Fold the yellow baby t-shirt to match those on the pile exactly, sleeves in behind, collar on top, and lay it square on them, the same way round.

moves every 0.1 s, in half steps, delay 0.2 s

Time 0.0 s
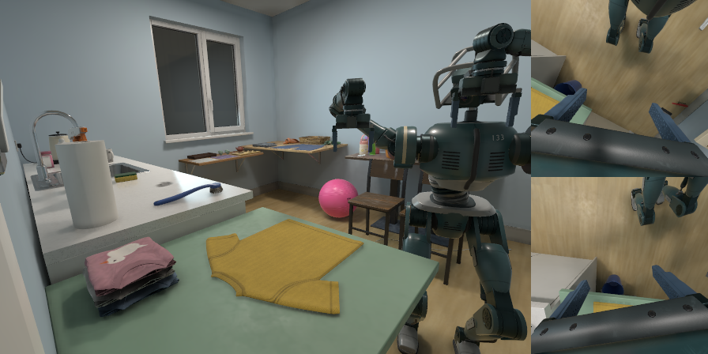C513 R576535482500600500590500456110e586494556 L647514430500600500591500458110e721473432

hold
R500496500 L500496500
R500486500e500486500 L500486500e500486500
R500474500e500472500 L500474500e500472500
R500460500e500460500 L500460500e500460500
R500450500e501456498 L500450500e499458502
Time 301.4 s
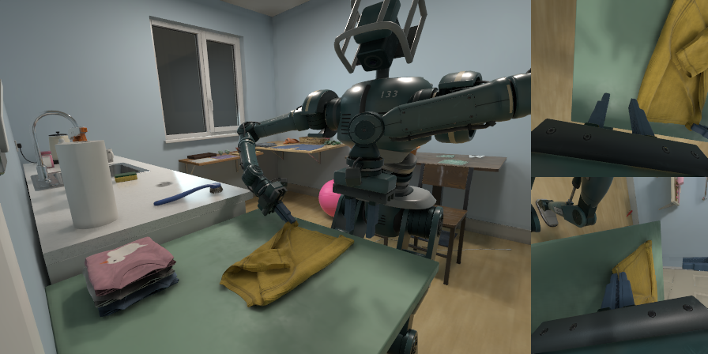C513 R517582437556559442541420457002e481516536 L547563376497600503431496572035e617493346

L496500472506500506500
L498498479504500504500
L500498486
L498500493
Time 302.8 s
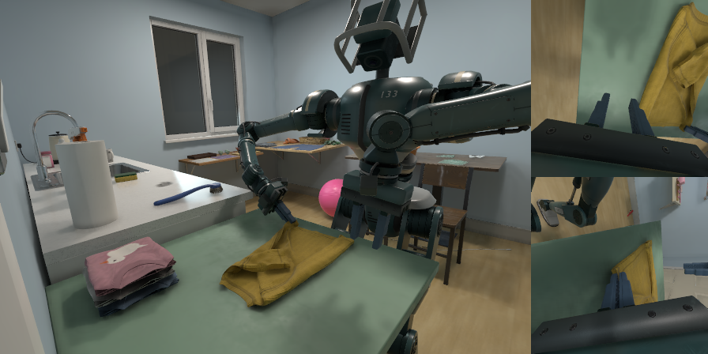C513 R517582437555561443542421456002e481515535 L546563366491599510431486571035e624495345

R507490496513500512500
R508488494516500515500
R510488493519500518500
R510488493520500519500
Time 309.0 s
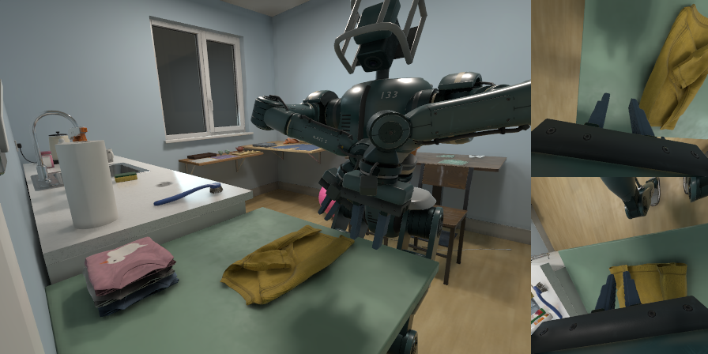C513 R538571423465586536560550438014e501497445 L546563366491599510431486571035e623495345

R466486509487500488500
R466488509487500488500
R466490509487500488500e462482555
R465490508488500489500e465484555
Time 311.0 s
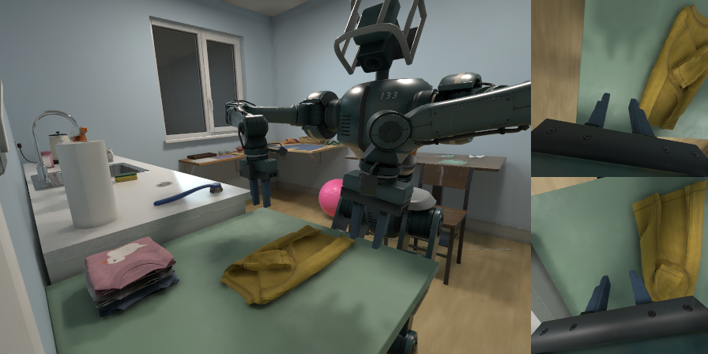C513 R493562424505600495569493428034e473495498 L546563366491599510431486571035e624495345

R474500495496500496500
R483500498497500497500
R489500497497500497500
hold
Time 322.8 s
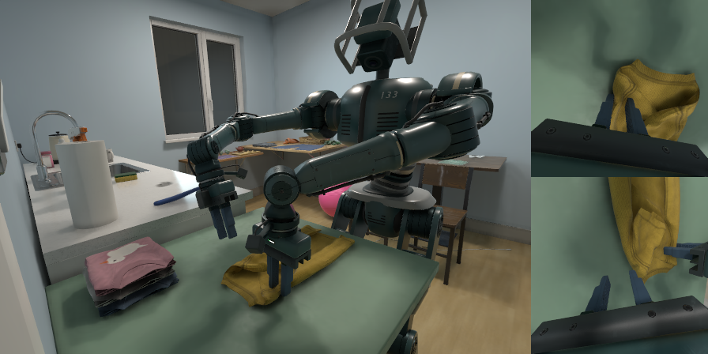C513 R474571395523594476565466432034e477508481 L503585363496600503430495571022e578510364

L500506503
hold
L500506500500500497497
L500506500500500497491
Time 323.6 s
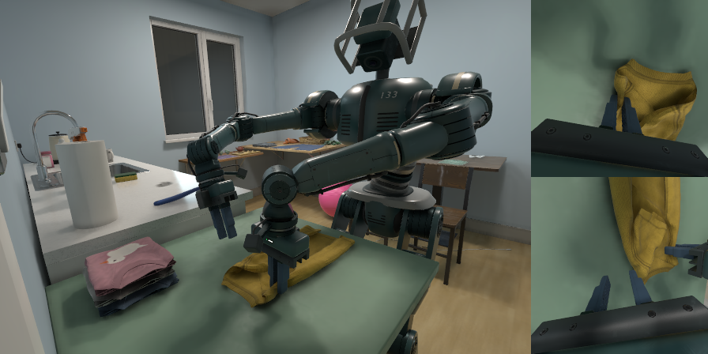C513 R473571395523594476565466432034e477508481 L503585364496600504430495571010e577510365

L501506501
L501506501500500500497
hold
L501506501499500499497
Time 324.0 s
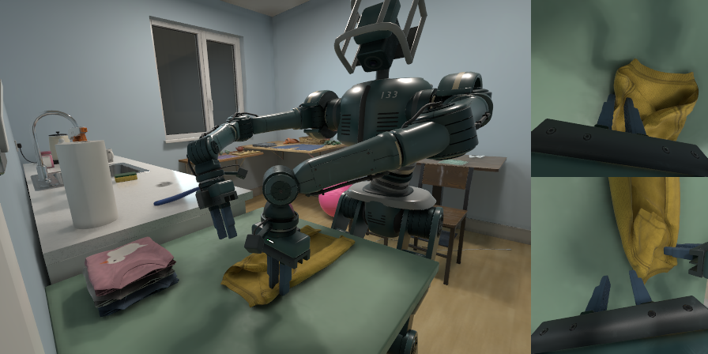C513 R473571395523594476565466432034e477508481 L503585363496600504430495571017e578510365

hold
L501506501500500497497
hold
L500506500500500500495
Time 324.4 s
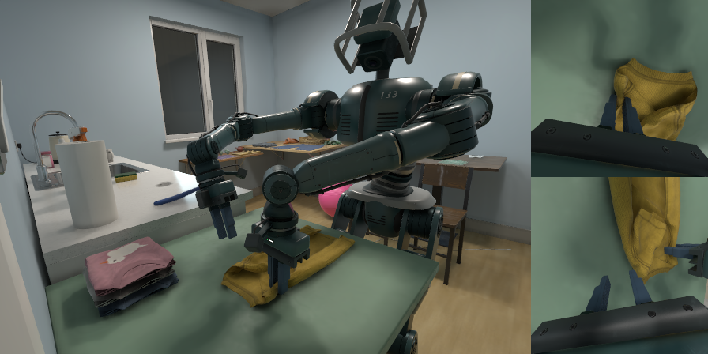C513 R473571395523594476565466432034e477508481 L503585364496600503430495571009e578510365

L499506501500500500495
hold
hold
hold
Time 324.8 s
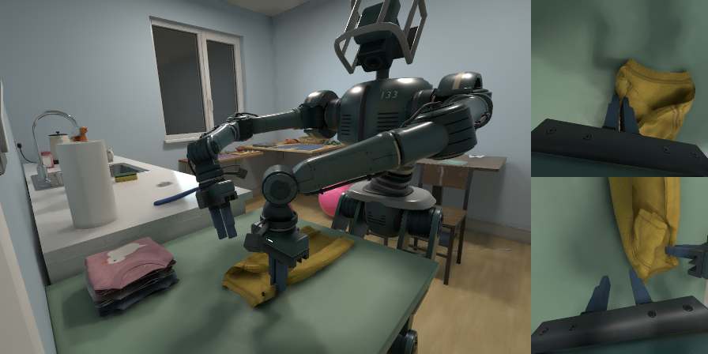C513 R474571395523594476565466432034e477508481 L502585364496600503430495571005e577510365

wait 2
L501504501501500501500
R500502497 L501502501503500503500
R501504496501500501500 L500500500506502506500
R506504494504500504500 L500500500509502508500
R506504494506500506500 L500498500513500512500
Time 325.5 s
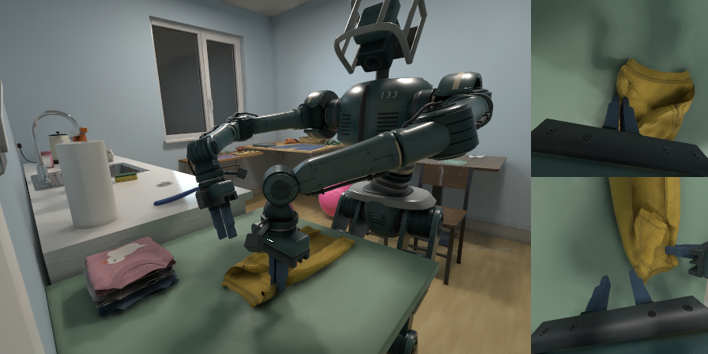C513 R473571394523594476565466432034e477508480 L503585364495600504430493571005e578510364

R507504493506500506500 L500498500516500515500
R507506493506500506500 L501498499517500517500
R508506491506500506500 L500496500520500516500
R508506491506500506500 L499496499519502518500
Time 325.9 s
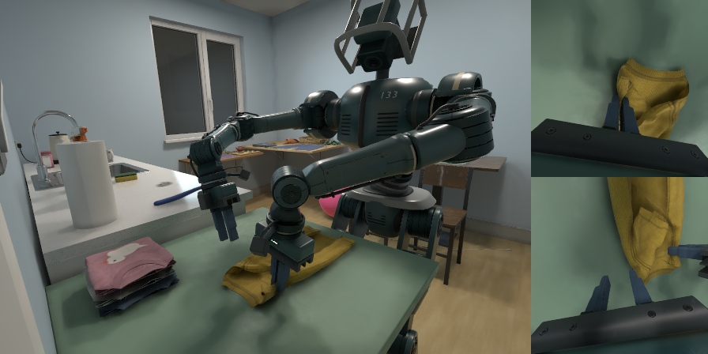C513 R475572393520596479566471431034e478507478 L503585364487598513431482571005e582511361

R508506491506500506500 L499496501519502518500
R508506491506500506500 L500496500519500518500
R507506493506500506500 L500496500519500518500
R508506491507500507500 L500498500519500518500
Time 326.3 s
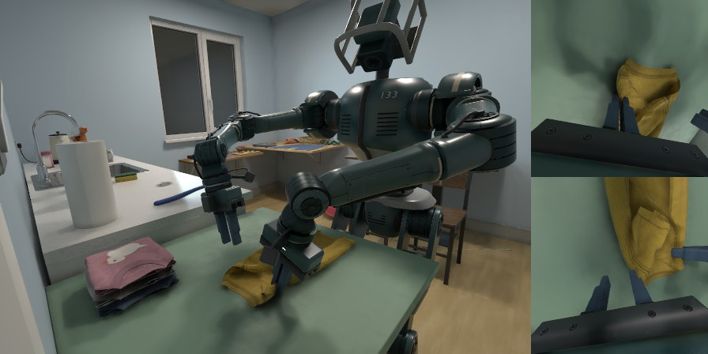C513 R476574391517597483568476430034e479507474 L503584364475593526435464567005e589515357

R508506491507500507500 L499498501519500518500
R508506491506500506500 L499498499517500517500
R508508494506500506500 L500498500517500517500
R508508494506500506500 L500496500519500518500
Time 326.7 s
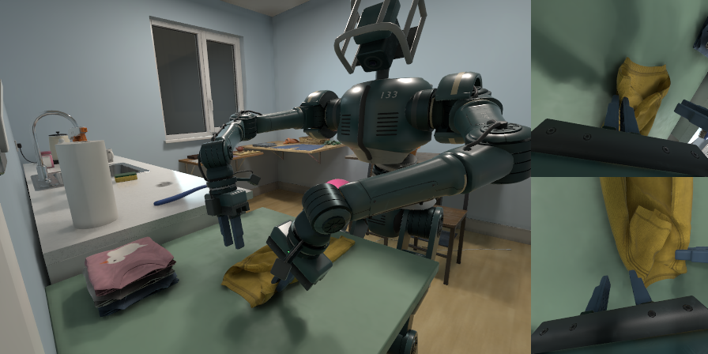C513 R478575390512598488568483429034e481506470 L503584364464585538441448561005e595519355

R508506491506500506500 L500496500519500518500
R507506493506500506500 L500498500519500518500
R507506493506500506500 L500500500517500517500
R506504494506500506500 L500500500513500515500
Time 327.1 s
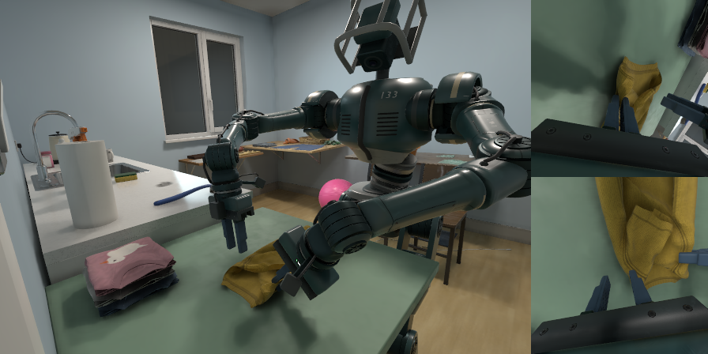C513 R480576388508599492569488429034e483506466 L502583364454575548448433554004e599525355

R507504496504500504500 L500498500510500512500
L500498500509500508500
R501502499501500501500
hold
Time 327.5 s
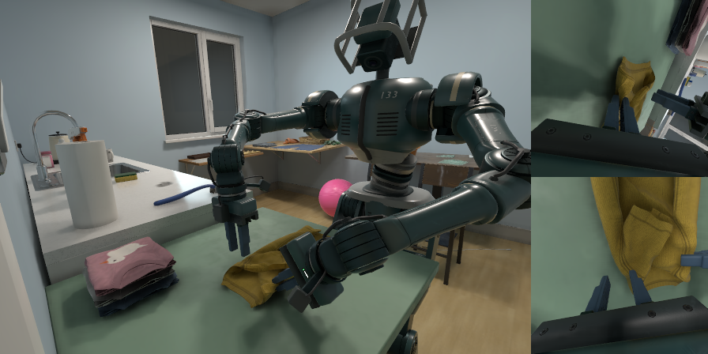C513 R481577387505600496569494428034e485506463 L502583364447564555456423546004e602530355

hold
R500500500
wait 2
R501502499 L500500500501500501500
hold
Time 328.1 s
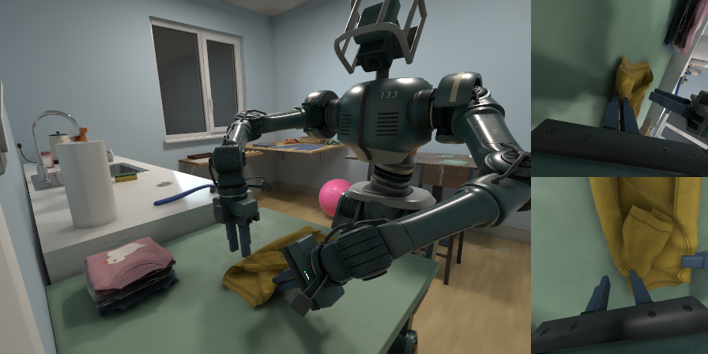C513 R481577387504600496569495428034e486506462 L502583364446562557457422545004e602530356

R503506497
R504508496
R506510494
R504510493e507496490
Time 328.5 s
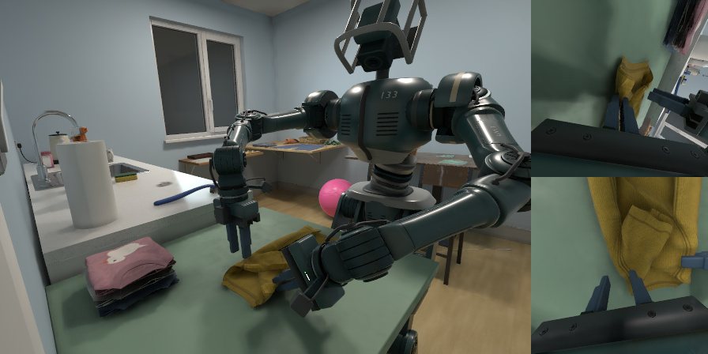C513 R482578386504600496569495428034e486506462 L502583364446562557457421544004e602531356

R504510493e507496490
R504508493e506502494
R504510496
R504510496
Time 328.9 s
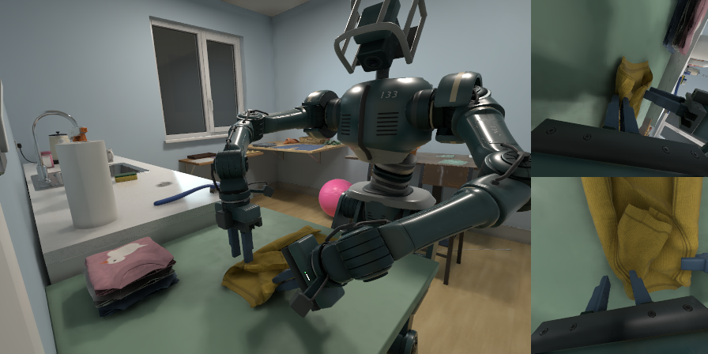C513 R483580385504600496569495428034e487506460 L502583364446562557457421544004e602531356

R504510496
R504510496
R501512496
R500512497
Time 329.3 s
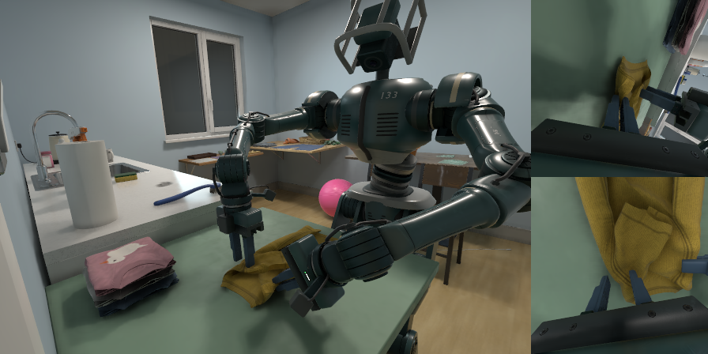C513 R483582384504600496569495428034e488508459 L502583364446562557457421544004e602531356

R501512499
R500510500
R500508500
hold
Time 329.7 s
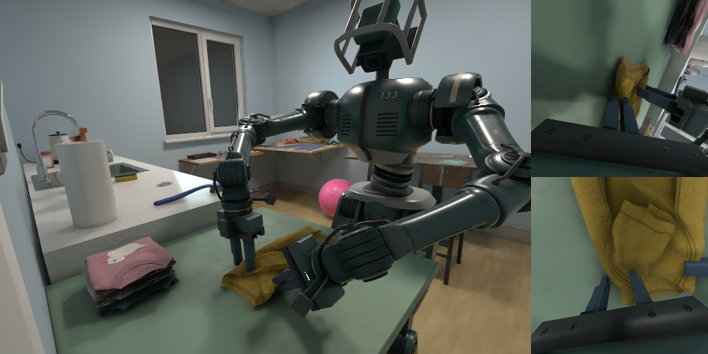C513 R484585383504600496569494428034e489510458 L502583364446562557457421544004e602531356

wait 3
R500502500
R500504500
hold
R500504500
R500506500
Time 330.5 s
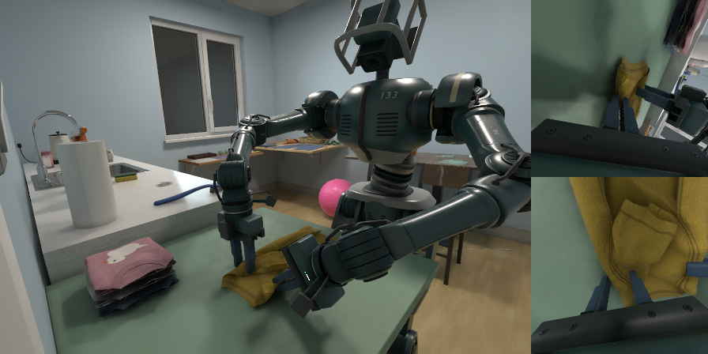C513 R484585383504600496569494428034e489510458 L502583364446562557457421544004e602531356

hold
hold
hold
hold
R500506500
hold
hold
hold
hold
hold
hold
hold
hold
hold
hold
hold
hold
hold
hold
hold
hold
hold
hold
hold
R500508500
hold
R500506500
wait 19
R500506500501500501496
hold
R500506500
hold
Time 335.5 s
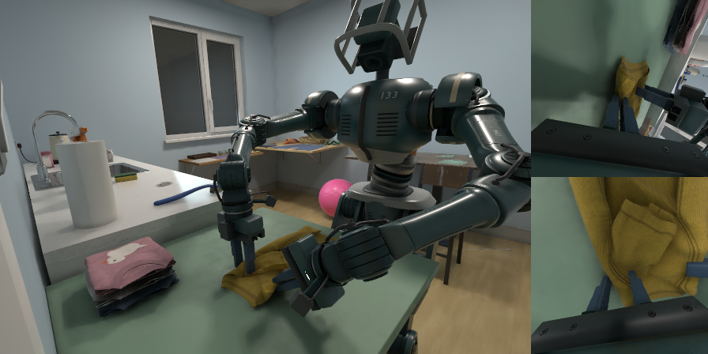C513 R484585383504600496570494428030e489510458 L503583364446562557457421544004e602531356

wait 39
R499508501
hold
R500506500
hold
hold
hold
hold
R499506501500500500496
hold
R500508500
R500506500501500501497
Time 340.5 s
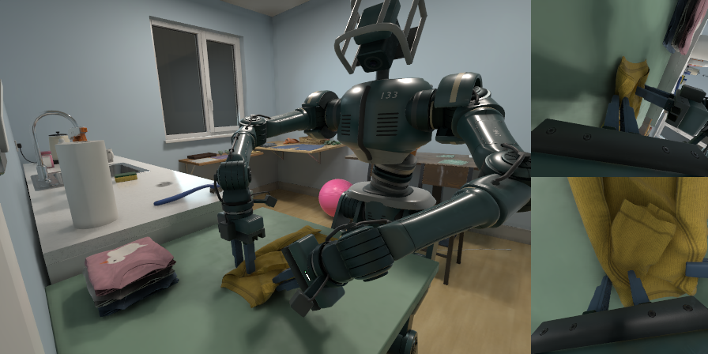C513 R484585383504600496569494428027e489510457 L503583364446562557457421544004e602531356

hold
hold
hold
R499508501501500501497
R499508501501500501508
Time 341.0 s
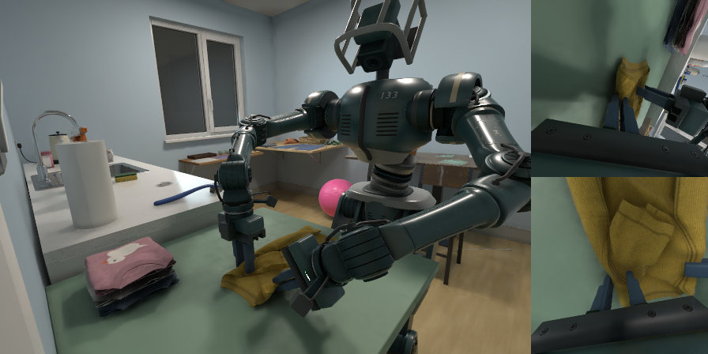C513 R484585383504600496570494428024e490511457 L503583364446562557457421544004e602531356

hold
R499506501500500500496
hold
R499508501501500501496
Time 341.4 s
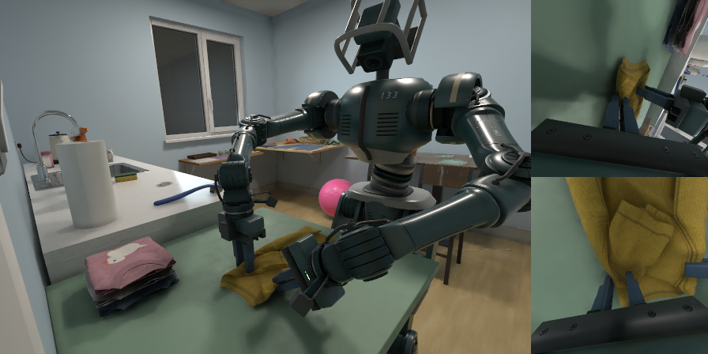C513 R484585383504600496570494428022e490511457 L503583364446562557457421544004e602531356

hold
R501506501501500501497
hold
hold
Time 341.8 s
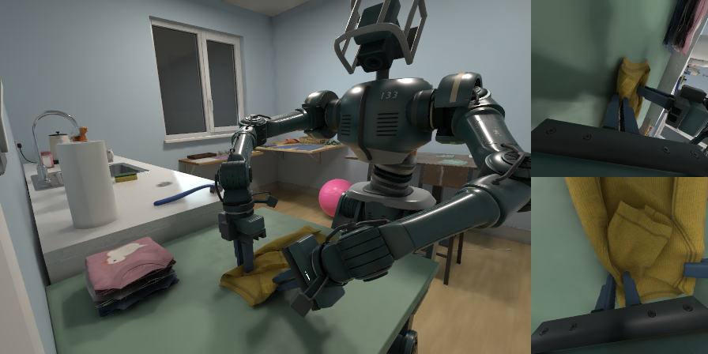C513 R484585383503600495570494428015e490511457 L503583364446562557457421544004e602531356

R499508501501500499497
R500508500
hold
R501506501501500501490
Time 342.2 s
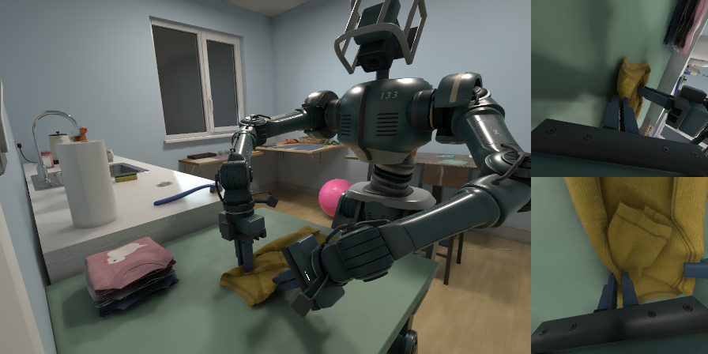C513 R484585383504600495569494428010e490511457 L503583364446562557457421544004e602531356

hold
hold
R500508500
hold
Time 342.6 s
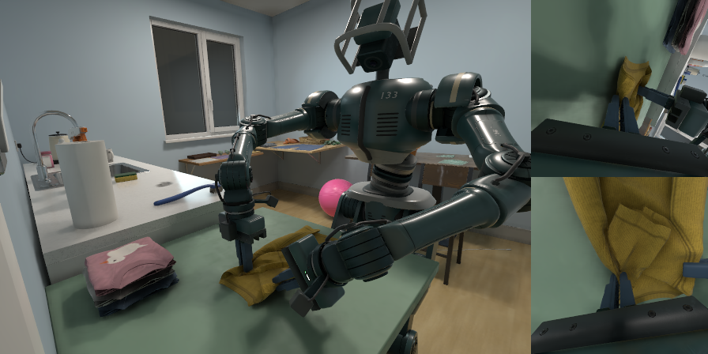C513 R485585382504600496569494428004e490510457 L502583364446562557457421544004e602531356

R501506501
hold
hold
R500502500497500497500
